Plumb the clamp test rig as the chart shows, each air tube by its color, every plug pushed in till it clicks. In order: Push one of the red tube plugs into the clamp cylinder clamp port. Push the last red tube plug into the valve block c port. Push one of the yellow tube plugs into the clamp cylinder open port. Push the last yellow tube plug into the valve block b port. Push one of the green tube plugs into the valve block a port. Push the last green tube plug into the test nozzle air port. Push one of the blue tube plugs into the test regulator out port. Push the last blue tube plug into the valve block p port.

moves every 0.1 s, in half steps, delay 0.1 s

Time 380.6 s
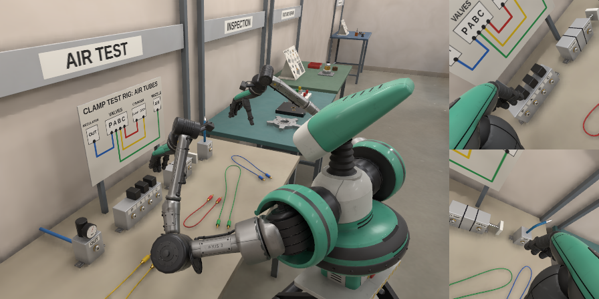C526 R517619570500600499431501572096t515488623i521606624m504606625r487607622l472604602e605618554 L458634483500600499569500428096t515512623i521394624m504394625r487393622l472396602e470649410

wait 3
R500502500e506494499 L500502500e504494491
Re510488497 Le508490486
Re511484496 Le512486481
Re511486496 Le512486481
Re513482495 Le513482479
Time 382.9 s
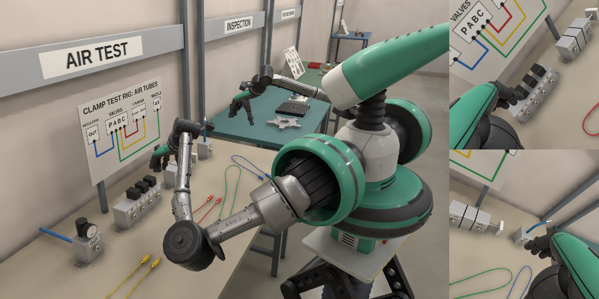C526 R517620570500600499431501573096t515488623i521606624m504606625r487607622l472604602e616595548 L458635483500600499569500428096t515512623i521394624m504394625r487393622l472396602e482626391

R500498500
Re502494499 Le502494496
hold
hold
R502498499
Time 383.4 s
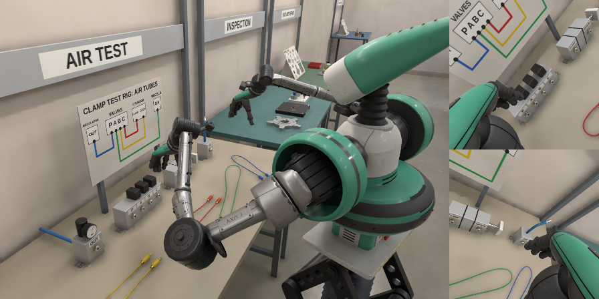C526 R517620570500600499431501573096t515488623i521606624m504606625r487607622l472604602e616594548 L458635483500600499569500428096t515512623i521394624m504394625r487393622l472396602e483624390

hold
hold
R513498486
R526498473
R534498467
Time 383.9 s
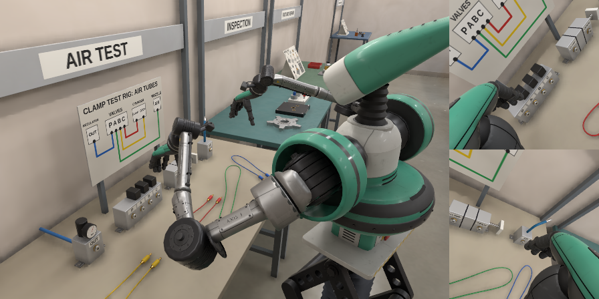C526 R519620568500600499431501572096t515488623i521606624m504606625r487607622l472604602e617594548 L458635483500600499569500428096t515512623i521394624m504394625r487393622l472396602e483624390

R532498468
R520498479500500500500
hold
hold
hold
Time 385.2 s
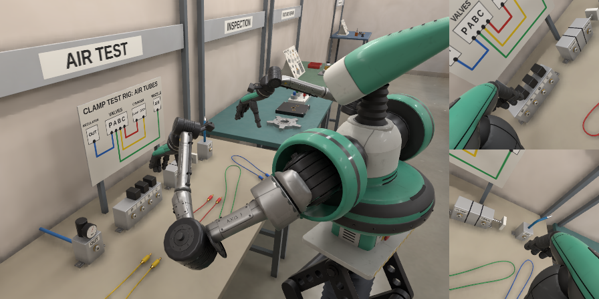C526 R524619563500600500431500573096t515488623i521606624m504606625r487607622l472604602e623594548 L458634483500600499569500428096t515512623i521394624m504394625r487393622l472396602e483624390

B507509513
B515520527
B522531540
L484506495 B528539551
B532545559
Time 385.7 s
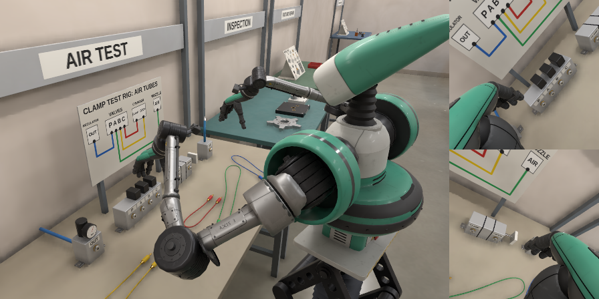C526 R497619554500600499424500565096t515488623i521606624m504606625r487607622l472604602e597594549 L440634467499600499576500435096t515512623i521394624m504394625r487393622l472396602e474624376

R494498496502500499500 B534548563
B534549564
B532546561
R505498496 B529541554
B524533544
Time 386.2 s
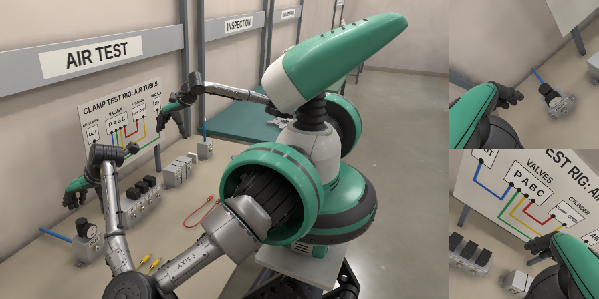C526 R443619524500600500412500547096t515488623i521606624m504606625r487607622l472604602e543594543 L407635427500600499589500453096t515512623i521394624m504394625r487393622l472396602e461624347

B517524532
B509512517
hold
hold
hold
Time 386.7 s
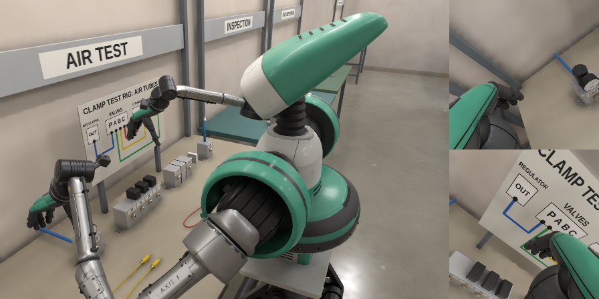C526 R431619515500600500409500541096t515488623i521606624m504606625r487607622l472604602e529594539 L401634416500600499591500459096t515512623i521394624m504394625r487393622l472396602e459624339

hold
R493500495
hold
hold
hold
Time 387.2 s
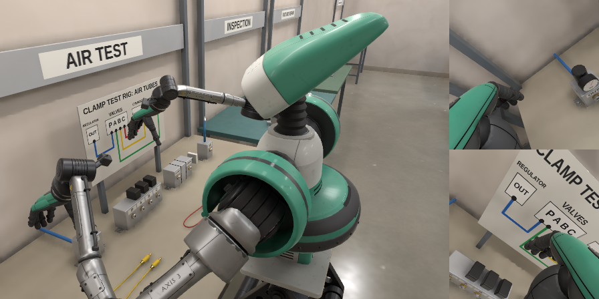C526 R431619515500600500409500541096t515488623i521606624m504606625r487607622l472604602e529594539 L400635415500600499591500459096t515512623i521394624m504394625r487393622l472396602e458624339

hold
hold
E497503
E480517
E456538
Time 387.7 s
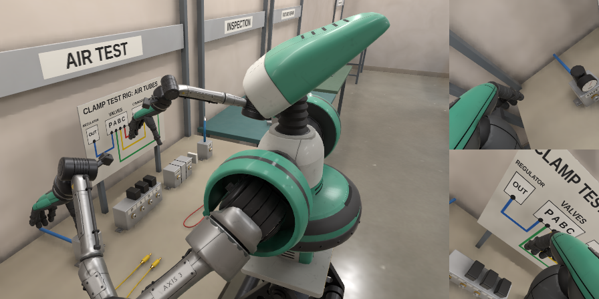C526 R431619515500600500409500541096t515488623i521606624m504606625r487607622l472604602e529594539 L400634416500600499591500459096t515512623i521394624m504394625r487393622l472396602e459624339

E437554
E438553
E457536
hold
hold
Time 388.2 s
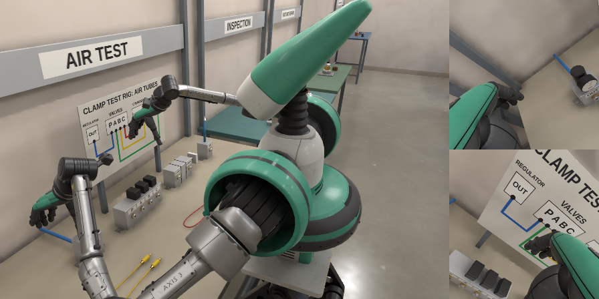C526 R431619515500600500409500541096t515488623i521606624m504606625r487607622l472604602e529594539 L400634416500600499591500459096t515512623i521394624m504394625r487393622l472396602e459624339

hold
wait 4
Lr500504501
Li501500500m501500500r500524499l501512505
Li502500500m502500500r501558481l504543504
Lr502560455l507563481
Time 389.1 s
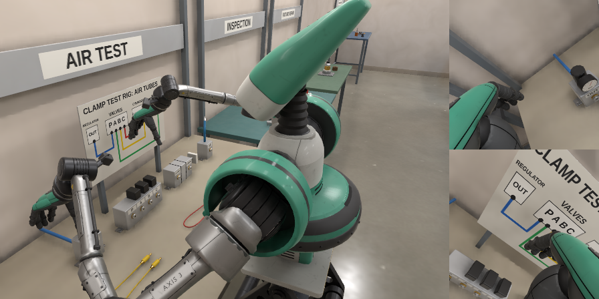C526 R431619515500600500409500541096t515488623i521606624m504606625r487607622l472604602e529594539 L400634416500600499591500459096t515512623i522394624m504394625r487408622l472402605e459624339

Li502500500r503540449l506551455
Ll503523457
hold
Ll500500494
Lr500499496l500500496
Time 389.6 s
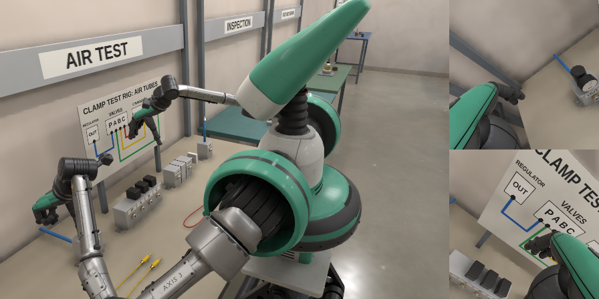C526 R431619515500600500409500541096t515488623i521606624m504606625r487607622l472604602e529594539 L400634416500600499591500459096t515512623i524395624m506394625r490461569l478461563e459624339

Rr500497501
Ri501500500m501500500r500476499l501488505 Lr500500498l501500498
Ri502500500m502500500r501442481l504457504
Rr502439455l507437481
Ri502500500r503460449l506449456
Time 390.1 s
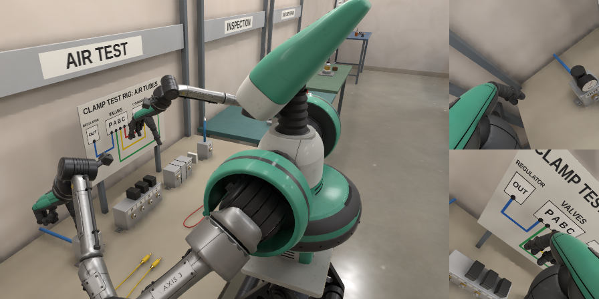C526 R431619515500600500409500541096t515488623i522605624m505606625r487564614l474577609e529594539 L400634416500600499591500459096t515512623i524395624m506394625r490460567l479461560e459624339

Rl503476456
hold
Rl500500494
R503502501500502500500t500503501i500493501m500496500r500501496l500501496 Lt500496501i500507501m500504500
R509510500500508500500t500509501i500488501m500491500 Lt500491501i500512501m500509500
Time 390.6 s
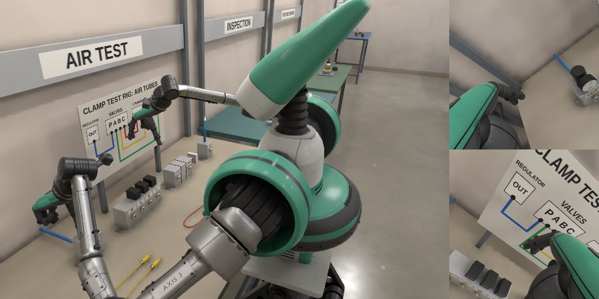C526 R431619515500600500409500541096t515488623i524605624m506606625r490539569l478538562e529594539 L400634416500600499591500459096t515512623i524395624m506394625r490460567l479461560e459624339

R519520503500520500500t500511501i500486501m500488500 Lt500489501i500514501m500512500
R530534504500536500500t500511500i500488500m500488500 Lt500487500i500512500m500512500
R540544506500552500500t500511500i500489500m500488500 Lt500488500i500511500m500512500
R544550506500564500500t500513500i500489500m500488500 Lt500487500i500511500m500512500
R544548506500572500500t500514500i500489500m500488500 Lt500486500i500511500m500512500
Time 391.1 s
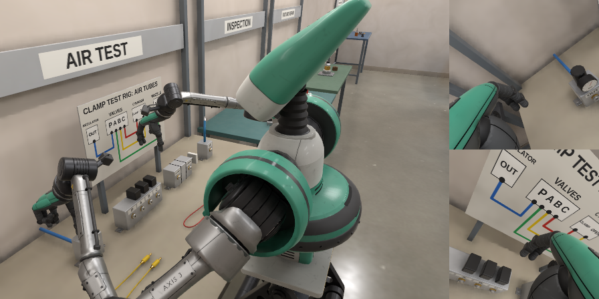C526 R438627516500600500425500567069t515503624i524585626m506589625r490540566l478539559e531597539 L400634416500600499591500459067t515495624i524415626m506411625r490460567l479461560e459624339

R542546505499574498500t500512500i500488500m500488500e481506491 Lt500487500i500512500m500512500
R539544504499574498500t500511500i500488500m500488500e476488491 Lt500489500i500512500m500512500
R537542503500574500500t500510500i500494500m500488500e471476489 Lt500491500i500506500m501512500
R537540503500576500500t500509500i500494500m500495500e471472489 Lt500491500i500506500m501505500
R536540506499576498500t500504500m500495500e470474487 Lt500498500m500505500
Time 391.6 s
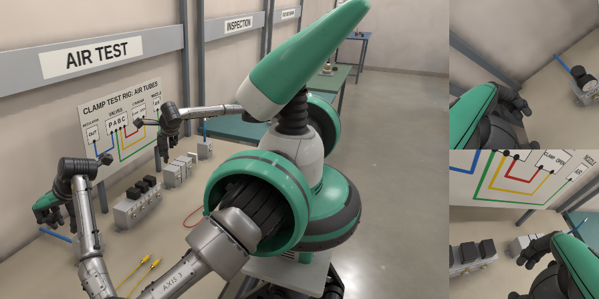C526 R449639517499600500482500598034t515521624i524570626m506571625r490540566l478539559e526595537 L400634416500600499591500459033t515478624i524430626m506430625r490460567l479461560e459624339

R534536507499574498500t500503500m500497500e469472485 Lt500497500m500503500
R533536505499574498500t500500499m500499500e472468486 Lt500497499i500503499m500503499r500499499l500499499
R533536505499576498500t500508499i499495499m500496499r500500499l501500499e471470484 Lt500501500i500501500m500501500
R533536505499576498500t500502500i500499500m501499500r500499500l501500500e479482487 Lt500498500i500502500m500501500
R533534505499574498500t500505499i500497499m500497499r500500499e484490489 Lt500492498i499504499m500504499r500500498l500500499
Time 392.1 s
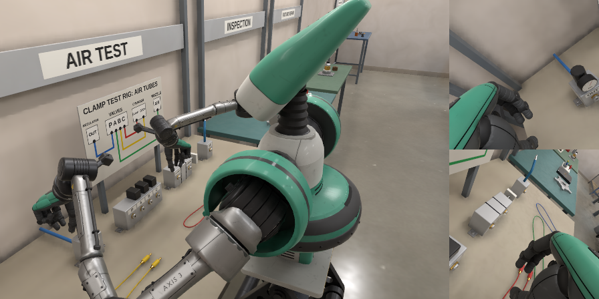C526 R458649519500600500548500588023t515528624i523565625m506566625r490540566l479539559e519588534 L400634416500600499591500459025t515474624i524434625m506433625r490459566l479461559e459624339

R535536504499574498500t500498500i500502500m500501500r500500501e490488493 Lt500500501i500499500m500501500r500501500
R534538507500574500500i500502500e497484497 Lt500501500i500498500r500500501l500500501
R534538507500574500500t500498501e497480497 Lm500498501
R534536507498574501500e503482501 Lt500501500l500500501
R536538506498574501500
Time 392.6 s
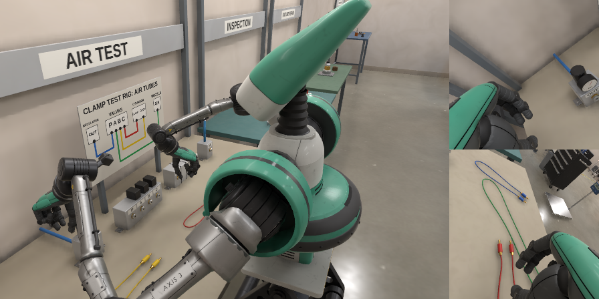C526 R466659520500600501592500539024t515527624i523566625m506567625r490540566l479539559e518584533 L400634416500600499591500459024t515473624i524434625m506434625r490460566l479461560e459624339

R539542504498574501500
R540544506498574501500
R543546507498574501500
R547550507500574500500
R550554508500570500500
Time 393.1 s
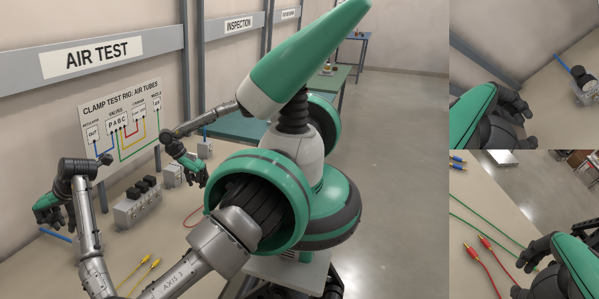C526 R477670521500600500596500473024t515527624i524566625m506567625r490540566l479539559e528591538 L400634416500600499591500459024t515473624i524434625m506434625r490459566l479461560e459624339

R554556509498558501500
R554554509498542501500
R542542505
R526526504500506500500
R512510501
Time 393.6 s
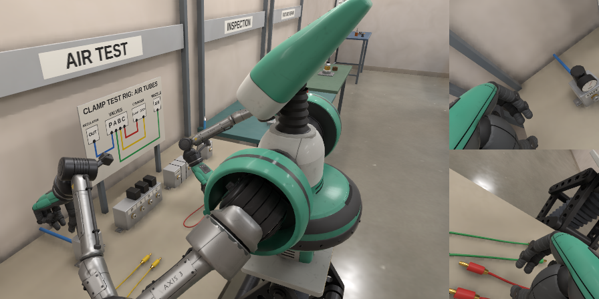C526 R489683523500600500579500439024t515527624i524566625m506567625r490540566l479539559e539596542 L401634416500600499591500459024t515473624i524434625m506434625r490459566l479461560e459624339

R503502501
hold
hold
R511508519
R522516539
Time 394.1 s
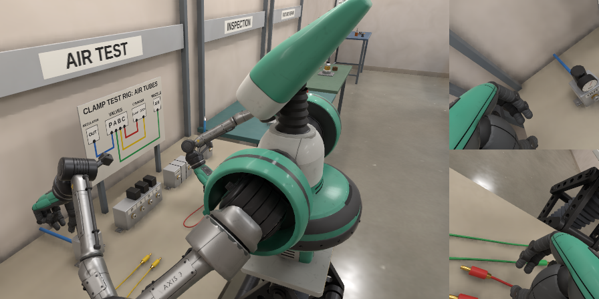C526 R490684524500600500579500439024t515527624i524566625m506567625r490540566l479539559e539596542 L400634416500600499591500459024t515473624i524434625m506434625r490459566l479461560e459624339

R528520549
R526518543
R517512528
hold
hold
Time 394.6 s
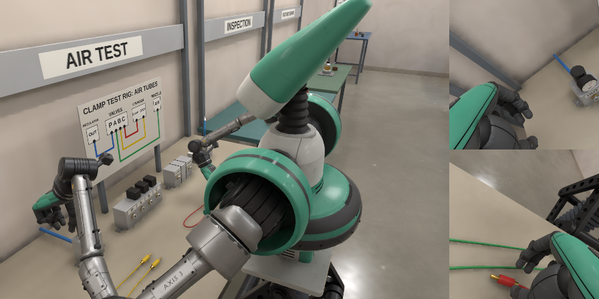C526 R495688533500600500579500439024t515527624i524566625m506567625r490540566l479539559e543597543 L400634416500600499591500459024t515473624i524434625m506434625r490459566l479461560e459624339

hold
hold
hold
R498500501
hold
hold
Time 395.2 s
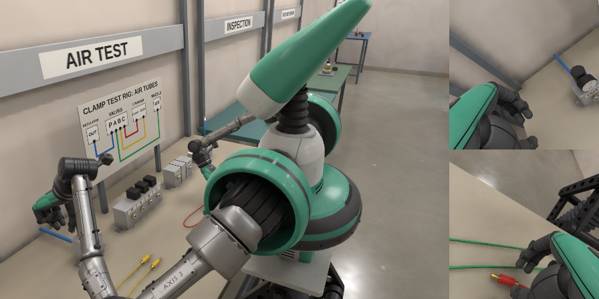C526 R495688533500600500579500439024t515527624i524566625m506567625r490540566l479539559e543597543 L400634416500600499591500459024t515473624i524434625m506434625r490459566l479461560e459624339

hold
R502504499
R503510501
R503516501
R502520499
R500522500
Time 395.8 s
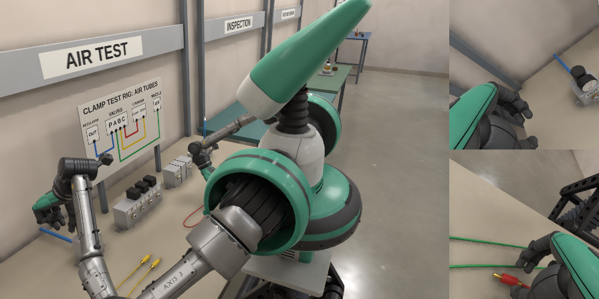C526 R495691533500600500579500439024t515527624i524566625m506567625r490540566l479539559e542598542 L400634416500600499591500459024t515473624i524434625m506434625r490459566l479461560e459624339

R500520500
R500516500
R500510500
R500508500
R500510500
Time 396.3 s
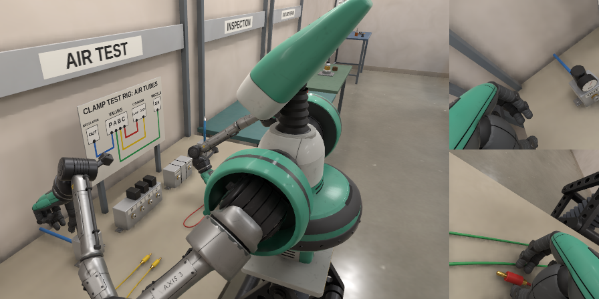C526 R496694533500600500579500439024t515527624i524566625m506567625r490540566l479539559e541600542 L401634416500600499591500459024t515473624i524434625m506434625r490459566l479461560e459624339

hold
Ri500501501
hold
Ri500502501
R498500501500500500500
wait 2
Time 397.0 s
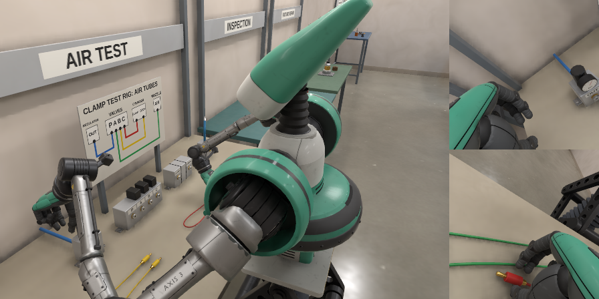C526 R495694533501600500579499439024t515527624i524566625m506567625r490540566l479539559e540600542 L400634416500600499591500459024t515473624i524434625m506434625r490459566l479461560e459624339

Ri500502501
hold
R500500500500500500500
R500500500
hold
hold
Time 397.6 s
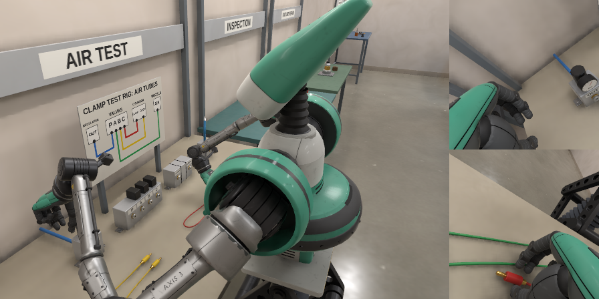C526 R495694533502600500579499439024t515527624i524566626m506567625r490540566l479539559e540600542 L400634416500600499591500459024t515473624i524434625m506434625r490459566l479461560e459624339

Rt500497500i500505500m500502500
R500506500499500503500t500492500i500512500m500508500
R501512502t500488500i500518499m500511500
Ri500518500
Ri500519500
Rt500498500i501518501
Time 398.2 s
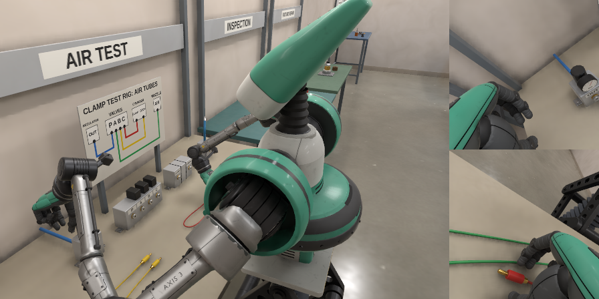C526 R495694534501600500579499439044t515516624i523573624m506577625r490540566l479539559e540600542 L400634416500600499591500459024t515473624i524434625m506434625r490459566l479461560e459624339

Ri501516501
R505508498i501514501
hold
hold
Ri501512501
